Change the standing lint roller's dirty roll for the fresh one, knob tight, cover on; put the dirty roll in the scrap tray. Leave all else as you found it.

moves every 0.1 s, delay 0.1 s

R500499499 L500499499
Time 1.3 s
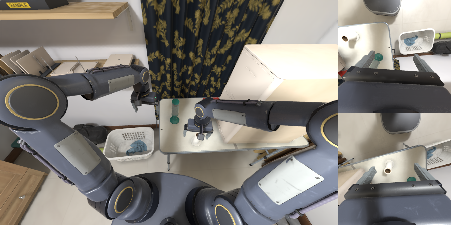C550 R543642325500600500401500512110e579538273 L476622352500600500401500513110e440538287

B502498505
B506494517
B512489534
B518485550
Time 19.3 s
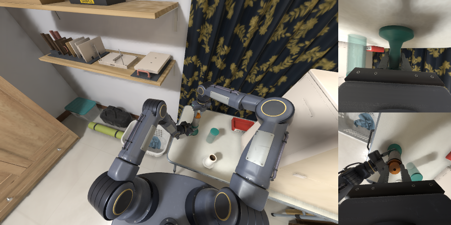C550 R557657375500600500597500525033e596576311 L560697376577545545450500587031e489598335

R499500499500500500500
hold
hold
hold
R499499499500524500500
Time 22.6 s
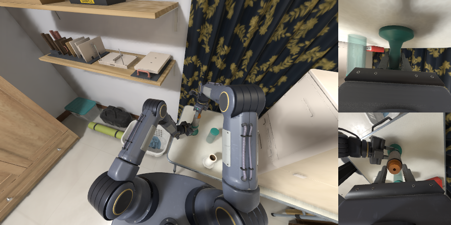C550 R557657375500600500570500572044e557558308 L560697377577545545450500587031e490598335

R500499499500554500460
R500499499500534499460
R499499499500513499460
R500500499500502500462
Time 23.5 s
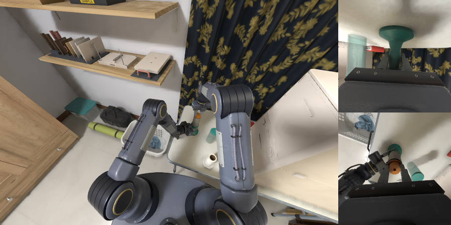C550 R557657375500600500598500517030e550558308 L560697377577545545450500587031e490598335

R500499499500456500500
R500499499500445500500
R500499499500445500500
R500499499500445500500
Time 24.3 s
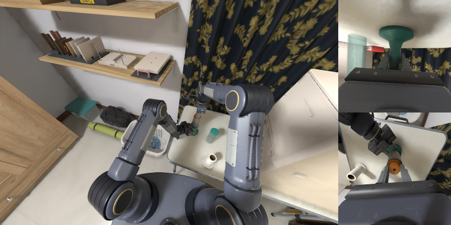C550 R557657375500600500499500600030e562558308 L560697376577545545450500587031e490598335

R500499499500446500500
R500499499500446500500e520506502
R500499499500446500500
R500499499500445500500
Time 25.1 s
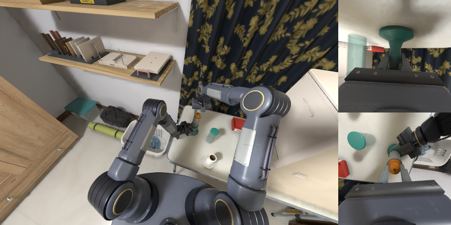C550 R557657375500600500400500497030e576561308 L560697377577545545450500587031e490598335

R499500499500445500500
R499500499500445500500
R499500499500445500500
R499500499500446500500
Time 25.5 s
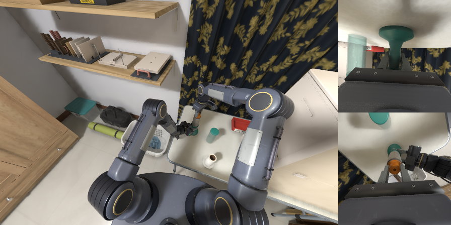C550 R557657375500600500432500426030e581563309 L560697377578545545450500587031e489598335

R499500499500445500500
R499500499500446500500
R499500499500445500500
R499500499500445500500
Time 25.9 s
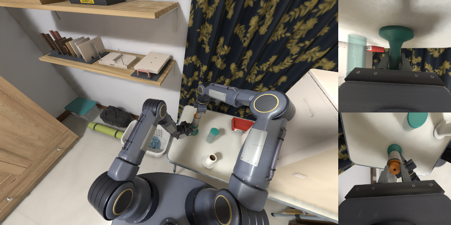C550 R557657375500600500505500400030e586567309 L560697377578545545450500587031e489598335

R499500499500445500500
R499500499500445500500e512512503
R499500499500446500500
R499500499500445500500
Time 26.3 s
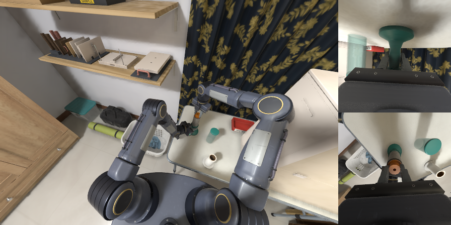C550 R557657375500600500575500434030e591570310 L560697377578545545450500587031e489598335

R499500499500446500500
R499500499500445500500
R499500499500448500513
R499500499500467500500
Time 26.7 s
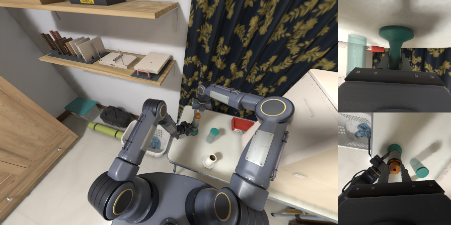C550 R557657375500600500600500506030e594574311 L560697377578545545450500587031e489598335

hold
R499500499500498500500
hold
R500499499
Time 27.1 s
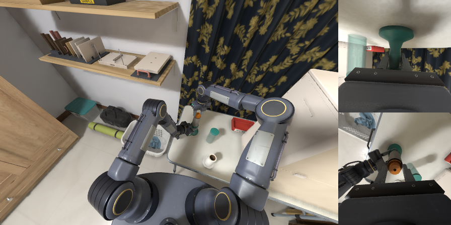C550 R557657375500600500597500526043e596576311 L560697377578545545450500587031e489598335

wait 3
R499499499500523500500
R499499499500547500500e495495499
R500499499500558500500
R500499499500557500500
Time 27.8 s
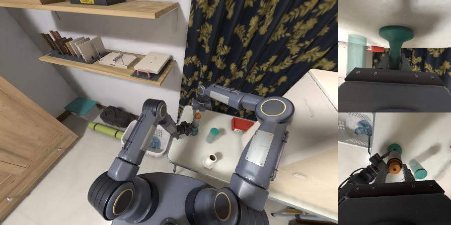C550 R557657375500600500600500493043e594574311 L560697377578545545450500587031e489598335

R499499499500558500500
R499499500500559500500
R499499500500558500500
R499499499500558500500
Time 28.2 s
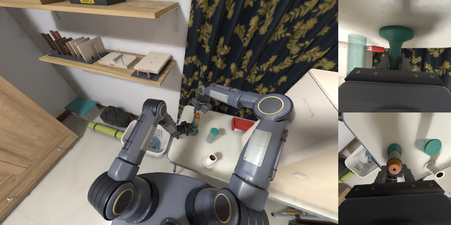C550 R557657375500600500561500421043e590570310 L560697377578545545450500587031e489598335

R500500498500558500500
R500499499500559500500e490494500
R499499499500559500500
R499499500500559500500
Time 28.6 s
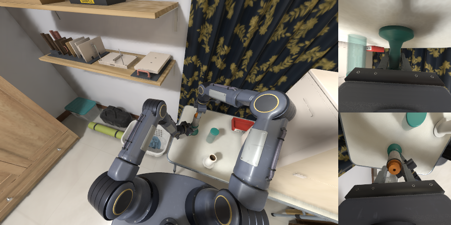C550 R557657375499600500481500402043e586566309 L560697377578545545450500587031e490598335

R499499499500559500500
R500499499500558500500
R500499499500559500500
R500499500499558500500
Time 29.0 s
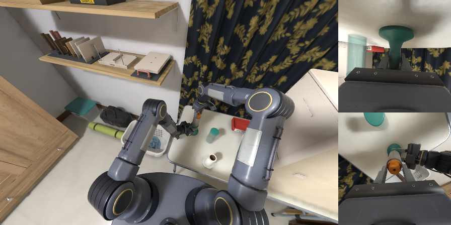C550 R557657375500600501414500449043e580562308 L560697377578545545450500587031e490598335

R500499500500559500500
R500500499500558500500
R499500498500558500500
R499500499500559500500e487498501
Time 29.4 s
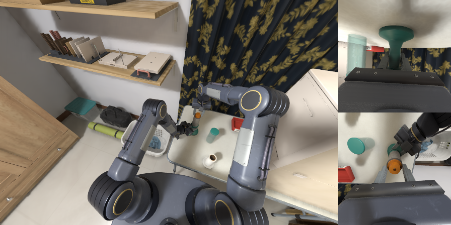C550 R557657375500600500405500531043e574560308 L560697377578545545450500587031e490598335

R499499499500558500500
R500499499500558500500
R500499499500558500500
R500499500500559500500
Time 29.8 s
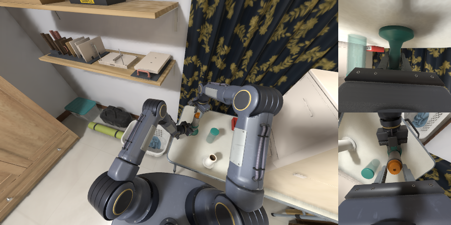C550 R557657375500600500460500592043e567558308 L560697377578545545450500587031e490598335

R499499499500559500500
R499500499500559500500
R500500499500558500500
R500499499500558500500
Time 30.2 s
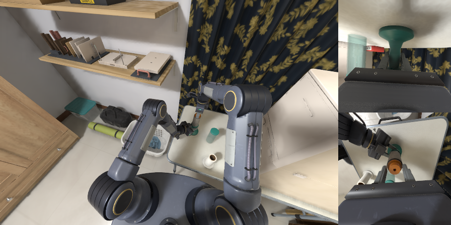C550 R557657375500600500544500590043e560558308 L560697377578545545450500587031e490598335

R500499499500557500500
R500500499500554500460
R500499499500535500460
R499499499500514499460
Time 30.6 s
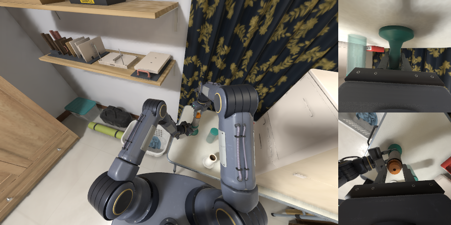C550 R557657375500600500596500529043e552558308 L560697377578545545450500587031e490598335

hold
R500500499500499500468
hold
hold
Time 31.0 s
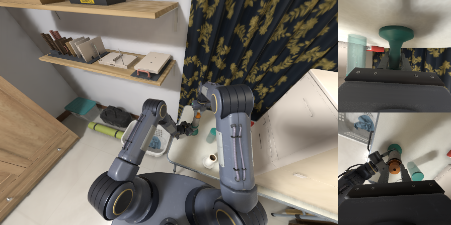C550 R557657375500600500598500517030e550558308 L560697377578545545450500587031e490598335

hold
R500500499500478500500
R500499499500456500500
R500499499500445500500
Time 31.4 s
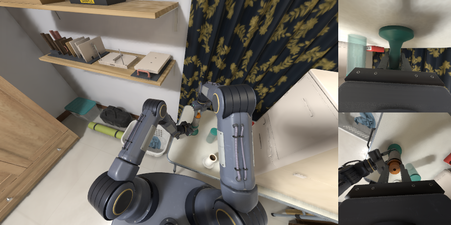C550 R557657375500600500593500537030e551558308 L560697377578545545450500587031e490598335

R500499499500445500500
R500499499500445500500e522501501
R500499499500445500500
R500499499500446500500
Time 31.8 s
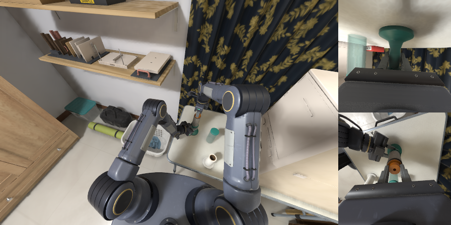C550 R557657375500600500538500592030e559557308 L560697377578545545450500587031e490598335

R499499499500445500500
R499499499500445500500
R499499499500445500500
R500499499500446500500
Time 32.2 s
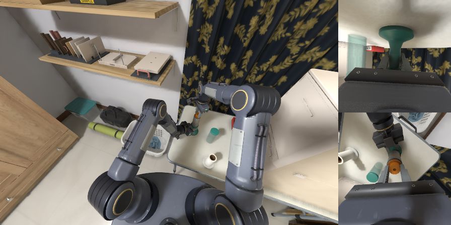C550 R557657375500600500460500592030e566558308 L560697377578545545450500587031e489598335

R500499499500445500500
R499498499500445500500
R499498499500445500500
R499498499500445500500
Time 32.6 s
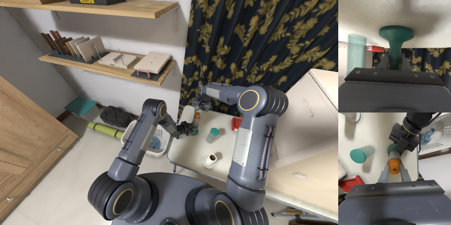C550 R557656375500600500407500536030e573559308 L560697376578545545450500587031e489598335

R499498499500446500500
R499498499500445500500
R499498499500446500500
R499498499500445500500
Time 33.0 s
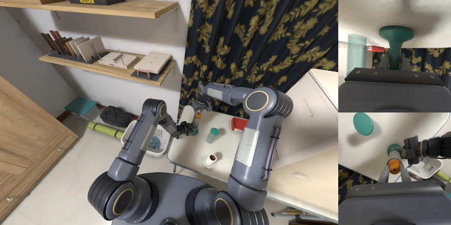C550 R557656375500600500409500459030e578562308 L560697376578545545450500587031e489598335

R499498499500445500500
R499498499500444500500
R499498499500445500500e515510502
R500498499500445500500
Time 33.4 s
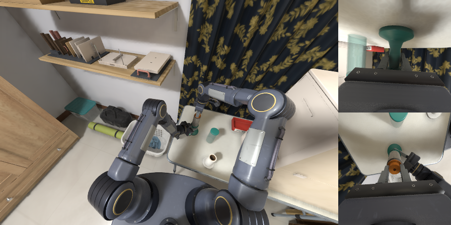C550 R557656375500600500467500406030e584564309 L560697376578545545450500587031e489598335

R500498499500446500500
R499497499500446500500
R499497499500445500500
R499497499500446500500
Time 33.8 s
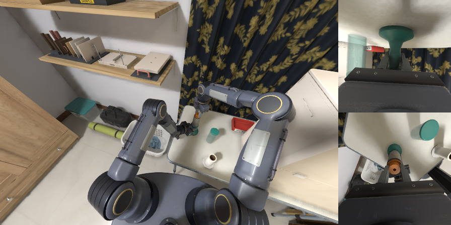C550 R557656375500600500543500410030e589568309 L560697376578545545450500587031e489598335

R499497499500445500500
R499497499500446500500
R499497499500445500500
R499497499500446500500
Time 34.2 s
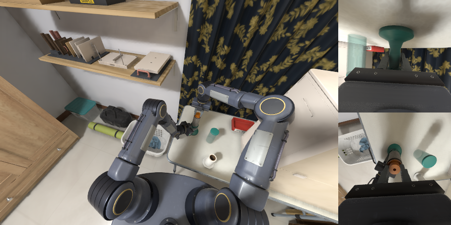C550 R557656375500600500595500468030e593572310 L560697376578545545450500587031e489598335

R500497499500448500500e510512502
R500497499500467500500
R500499499500487500500
hold
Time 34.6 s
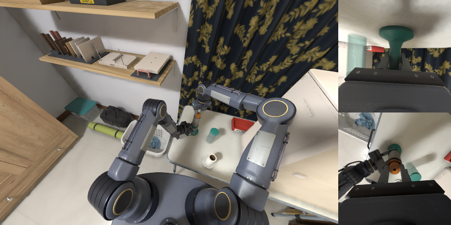C550 R557656375500600500597500526030e596576311 L560697377578545545450500587031e489598335

R499500499
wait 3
R499499499
hold
hold
R499489499500502500500
R499477499500506500500
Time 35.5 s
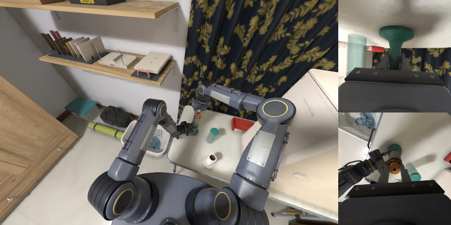C550 R557656375500600500596500526030e596576311 L560697377578545545450500587031e489598335

R499461499500512500500
R500454500500518500500
R505455503500527500500
R510469506500534500500
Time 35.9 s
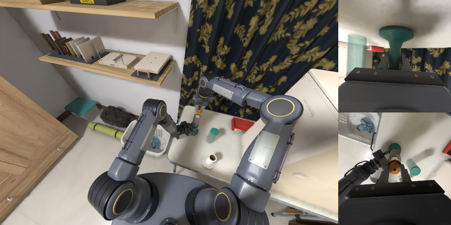C550 R557642375500600500599500511030e594569308 L560697377578545545450500587031e489598335

R516502509500532500500
R518532511500527500500
R520548512500524500500
R519550512500522500500
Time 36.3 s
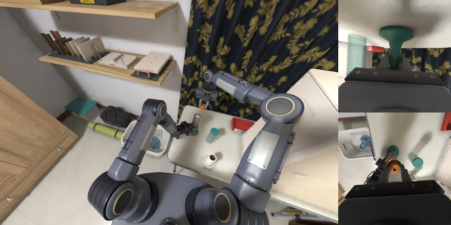C550 R563641379500600500594500466030e593569308 L560697377578545545450500587031e490598335

R519550512500521500500
R519548512500521500500e504530515
R519550512501521499500e504532514
R519549511501520499500
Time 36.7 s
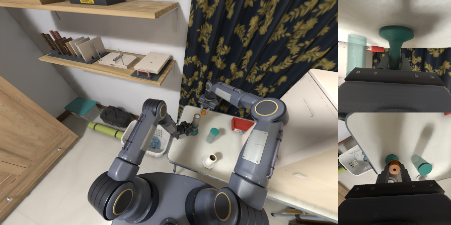C550 R571662384499600499578500438030e595580314 L560697376577545545450500587031e489598335

R519549511501521500500
R518548511500521500500
R517550511500522500500
R513549509501520500500
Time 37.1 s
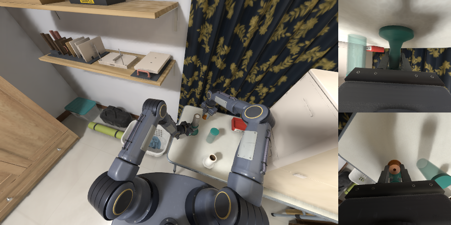C550 R579683389499600499556500417030e595594319 L560697376577545545450500587031e489598335

R508546505501517499500
R503544501500514499500
R500532500500508500500
R500521499
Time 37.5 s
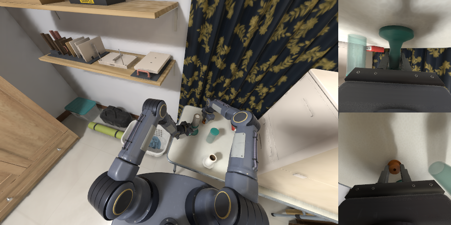C550 R583704392500600499532499405030e592609323 L560697376577545545450500587031e489598335

R500510499
R499503499
hold
hold
